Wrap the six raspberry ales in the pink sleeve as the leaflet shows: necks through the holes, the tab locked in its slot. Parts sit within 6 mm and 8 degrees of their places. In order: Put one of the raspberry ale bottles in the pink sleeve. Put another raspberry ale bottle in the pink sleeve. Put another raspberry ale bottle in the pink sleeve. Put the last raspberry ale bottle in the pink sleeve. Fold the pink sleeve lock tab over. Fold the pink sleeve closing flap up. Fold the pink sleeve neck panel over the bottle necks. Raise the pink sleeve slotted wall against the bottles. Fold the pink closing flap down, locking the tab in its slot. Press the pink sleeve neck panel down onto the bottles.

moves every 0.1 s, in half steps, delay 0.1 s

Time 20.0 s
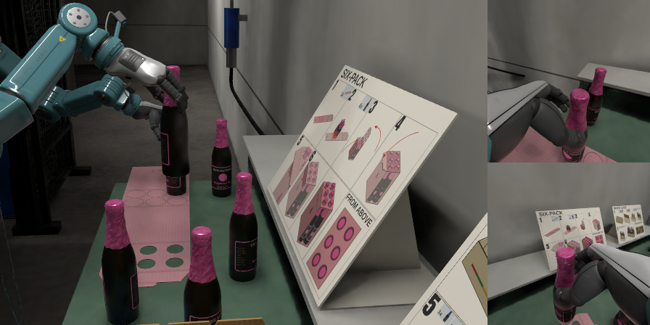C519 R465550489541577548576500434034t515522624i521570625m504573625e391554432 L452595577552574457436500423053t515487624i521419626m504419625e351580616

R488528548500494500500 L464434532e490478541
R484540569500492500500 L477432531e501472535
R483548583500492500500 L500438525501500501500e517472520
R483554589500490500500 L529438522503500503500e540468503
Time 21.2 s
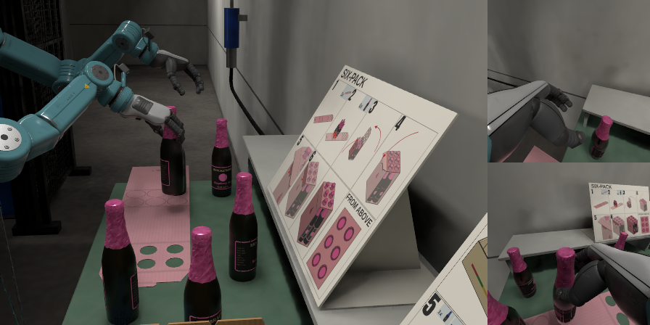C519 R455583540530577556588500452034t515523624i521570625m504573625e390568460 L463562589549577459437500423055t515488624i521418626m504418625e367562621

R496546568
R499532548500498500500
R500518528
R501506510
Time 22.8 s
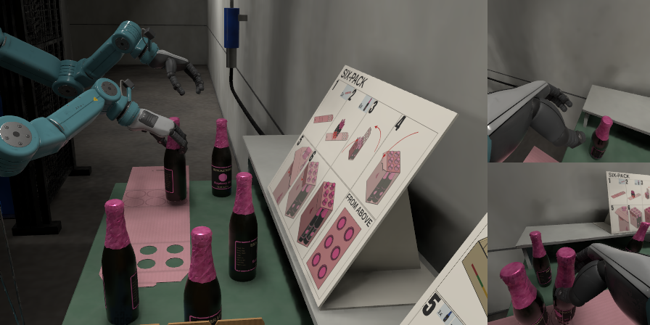C519 R455593554529577557589500455034t515523624i521570625m504573625e387570473 L463562589550577459437500423055t515488624i521418626m504418625e367562621

R500504511
R500510514
R501512513
R500510508
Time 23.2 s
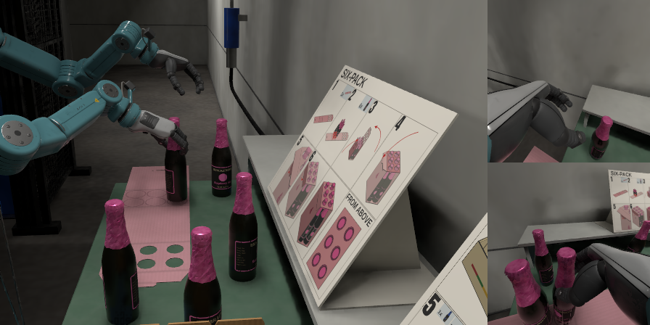C519 R455595557529577557589500455034t515523624i521570625m504573625e387570476 L463562589550577459437500423055t515488624i521418626m504418625e367562621

R500510503t502522494i499485496m501491497
Rt501508499i500495499m500497499
Rt500499500i500501500m500501500
R499500499t500499500
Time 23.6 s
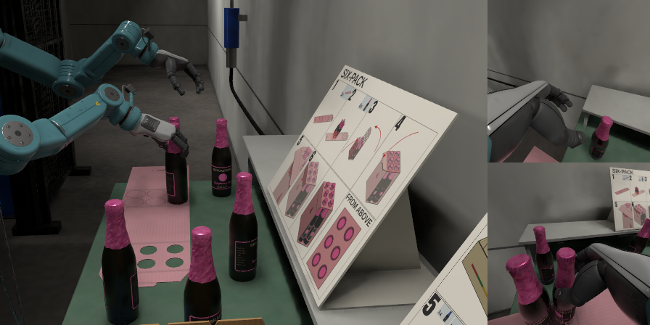C519 R455597557529577557589500455036t515521624i521570625m504574625e386570476 L463562589550577459437500423055t515488624i521418626m504418625e367562621

Rt500499500i500502500m500502500
Rt500499500i500502500m500503500
Rt500495500i500507500m500506500
Ri500507500m500503500
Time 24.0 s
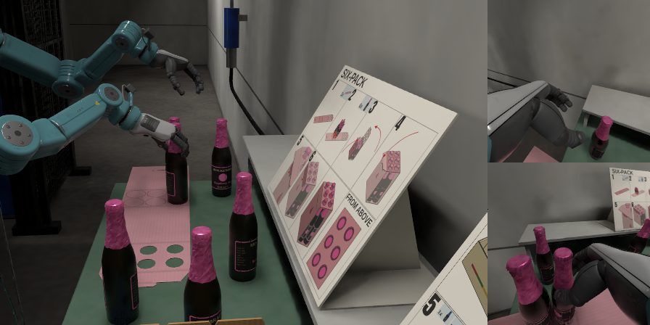C519 R455597557529577557589500455041t515519624i521573626m504577625e386570476 L463562589550577459437500423055t515488624i521418626m504418625e367562621

Rt500497500i500504500m500501500
Rm500498500
hold
Rm500499500
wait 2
R496484490t500496500i500504500m500505500 L504502499500504500500
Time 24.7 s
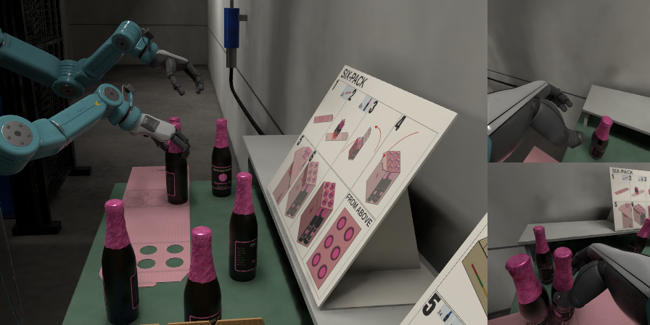C519 R455597557529577557589500455048t515515624i521578626m504578625e386570476 L463562589550577459437500423055t515488624i521418626m504418625e367562621

R489466477e510494473 L511504497499508499500
R482446464 L527510493499518499500
R478434452500502500500m500501500 L543518489497528497500
R475432437500506500500 L551524489496532496500
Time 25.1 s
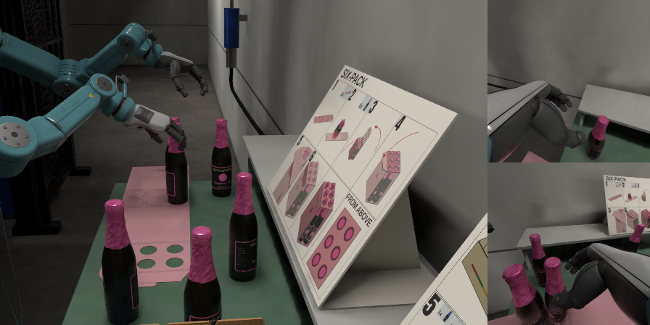C519 R452588551529577557589500454055t515512624i521582626m504582625e388570471 L467564588546576454429500429055t515488624i521418626m504418625e367562620

R475436423499510501500e508494445 L554526489496532496500
R476440415499510501500e506492441 L547526488497526497500
R477442408500512500500e502492439 L537524483497520497500
R476446406500512500500e499492439 L524524482500512497500
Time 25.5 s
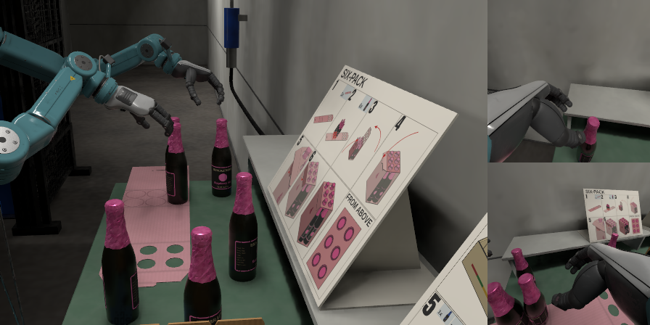C519 R446573532534577554585500447056t515512624i521582626m504582625e389568456 L478570584535574442415499448055t515488624i521418626m504418625e372559616

R477446405499512501500e498488441 L516522482
R478450404499510501500e495486438 L507514487
R479454401499510501500e492486432
R480462397e482488425 L500502500500500500500
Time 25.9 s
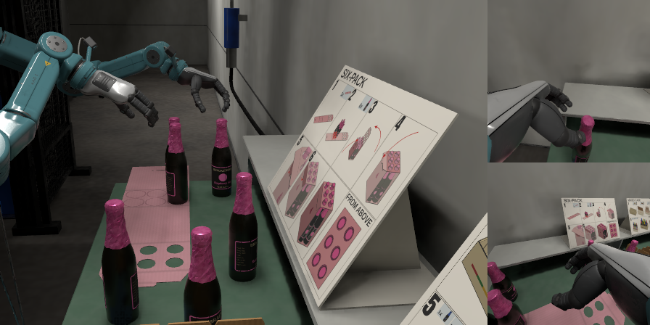C519 R442563513537577552581500442056t515512624i521582626m504582625e388567446 L480573582534574442414500449055t515488624i521418626m504418625e373559614

R481468395500504500500e471488416
R483478391500500500500e459486406
R486488391499496501500e445484398 L500498500
R490498390499494501500e426480393
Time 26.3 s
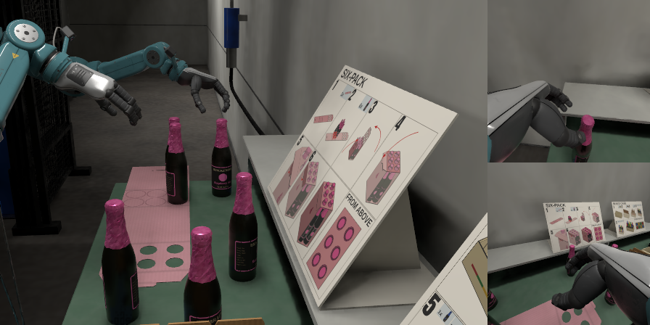C519 R437557487538577551581500441056t515512624i521582626m504582625e379563422 L480574582534574442414500449055t515488624i521418626m504418625e373559614

R491504388500496500500e411472394
R493510390
R496516390
R498520392500506500500
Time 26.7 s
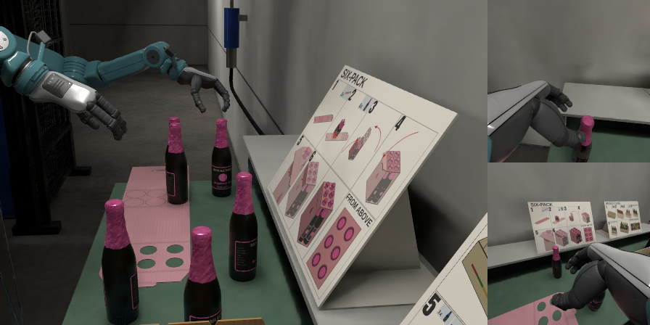C519 R436559463537577552582500442056t515512624i521582626m504582625e358555400 L480573582534574442414500449055t515488624i521418626m504418625e373559614

R498520395500510500500
R501524398500512500500
R504528398499516501500e435502485
R504530395499518501500e445536504
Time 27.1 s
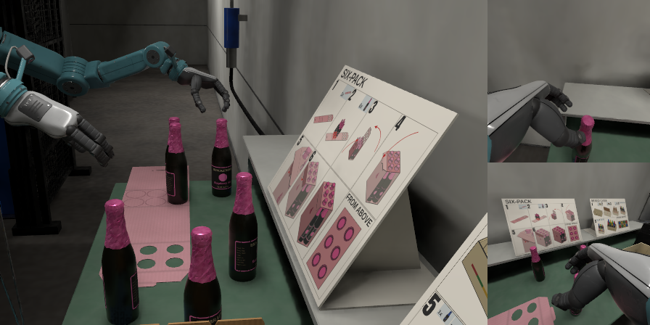C519 R436563443540577549578500437056t515512624i521582626m504582625e344547392 L480573582534574442414500449055t515488624i521418626m504418625e373559614

R504532398500518500500e455540511
R504528424500516500500
R506524455499512501500
R510522485
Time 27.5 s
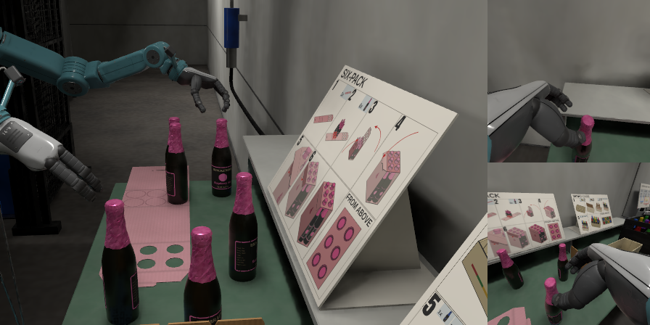C519 R437569425546577545570500428056t515512624i521582626m504582625e334554393 L480573582534574442414500449055t515488624i521418626m504418625e373559614

R514520503
R511514509
hold
hold
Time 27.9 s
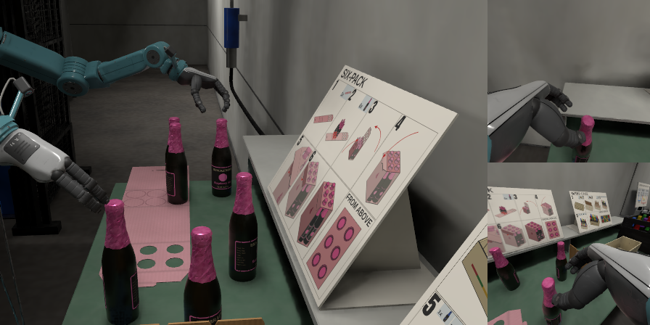C519 R440573425546578543569500427056t515512624i521582626m504582625e335555393 L480573582534574442414500449055t515488624i521418626m504418625e373559614

hold
hold
hold
R501502501
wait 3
R503510503 L501512496
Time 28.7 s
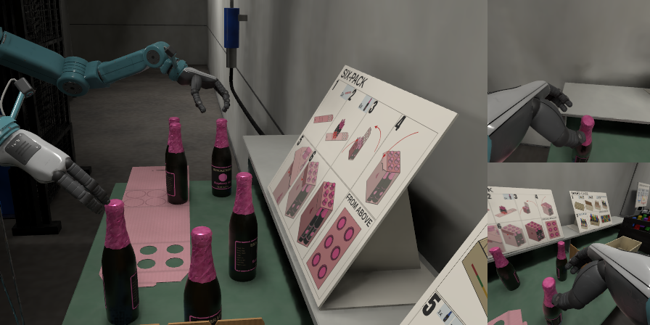C519 R440573425546578543569500427056t515512624i521582626m504582625e335555394 L480573582534574442414500449055t515488624i521418626m504418625e373559614

R506524509 L506524492
R513544513 L510544485
R518560516t500503500i500498500m500497500 L513560479t500497500i500503500m500503500
R520566517t500504500m500499500 L513568476t500494500m500502500
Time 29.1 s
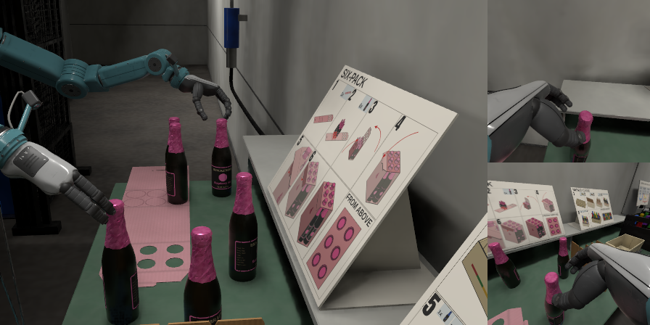C519 R442582427546578543569500427055t515512624i521582626m504582625e337559396 L482582579534574442414500449055t515488624i521419626m504419625e374561610

R518562519t501511499i500493499m500496499 L513564476t500497500i500502500
R515556516t500501500i500499500m500499500e510532521 L512556480t500496500i500503500m500502500
R514548514t500508499i500494499m500495499e508528520 L510548485t501490499i500507499m500504499
R510534510t499497500i500501500m500499500e507522516 L507534487t500501500i500501500m500501500
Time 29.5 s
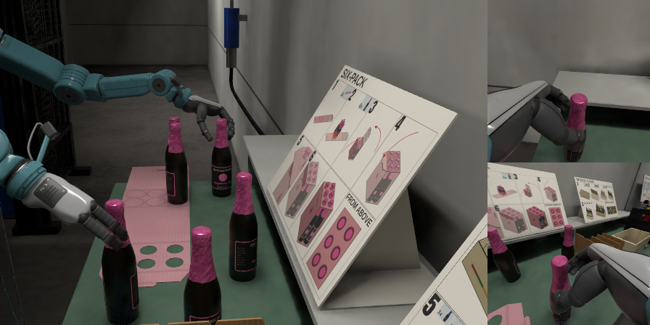C519 R446593430546578543569500427046t515518624i521578625m504579625e339564399 L484593575534574442414500450047t515483624i521422626m504421625e374563605

R506522506t500497500e501514510 L506522492t500503500i500498500
R503510503e500506506 L501510496
Re500502503 L500502500
hold
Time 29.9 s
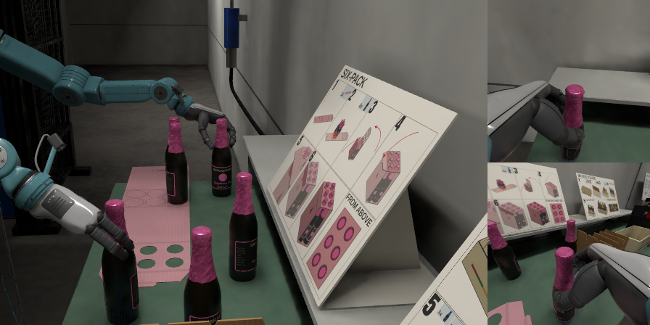C519 R447597432546578543569500427047t515516624i521578625m504578625e340568402 L485597573534574442414500449048t515484624i521422625m504422625e375564602

Rt500503500i500497500m500498500 Lt500497500i500503500m500503500
Rt500505500i500495500m500496500 Lt500495500i500505500m500505500
Li500505500m500505500
Rt500504500i500496500m500496500 Lt500496500i500505500m500505500
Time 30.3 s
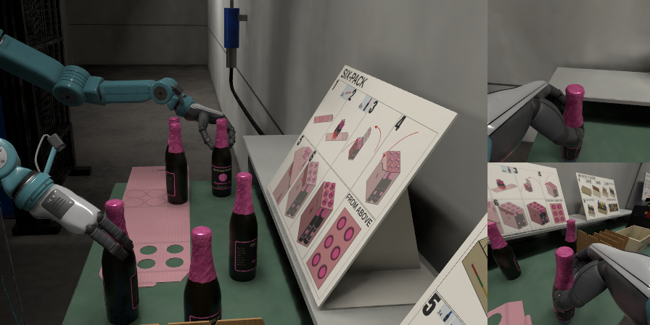C519 R447598432546578543569500427041t515519624i521575625m504575625e340568402 L485597573534574442414500449041t515481624i521425625m504425625e375564602

Rt500503500i500496500m500501500 Lt500496500i500505500m501500500
Rt500498500i500496500m500501500 Lt500501500i500505500m500499500
Rt500504500i500498500m500498500 Lt500495499i500503499m500503499
Rt501516497i500491498m500494499 Lt501483496i500510497m500508498
Rt502527493i499485496m500491498 Lt502472492i499516495m500511497
Rt502525493i499485496 Lt502471491i499518495m500511497
Rt502525493i499484496m501490498 Li499519495m500511497
hold
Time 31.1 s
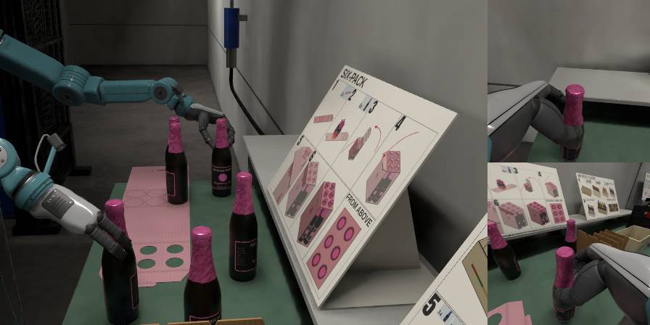C519 R447597432546578543569500427035t516523624i521571625m504574625e340568402 L485597573534574442414500449034t515478624i521430625m504427625e375564602

Lm501512497
Rm500490497
hold
R500498500 L500500500
R500490500 L500490500
R500476500 L500476500
R500456500t502526492i499483495 L500454500
R499442501t503529491i499482495m501489497 L499438501499498499500
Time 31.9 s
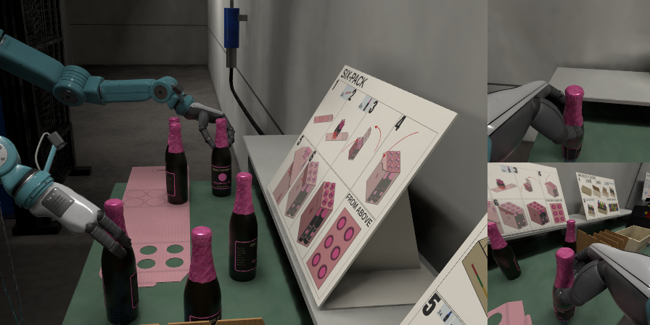C519 R447596432545578543569501427035t515522624i521570625m504573625e340567401 L485596573534574442414500449034t514478624i521430625m504427626e375564603

R497446508 L489438511t505471491e497490525
R498460524t504529491 L479444521499498499500e487496538
R498474549501498499500 L461446538499496499500e475504552
R496484574500496497500 L446442550500494500500e463508562
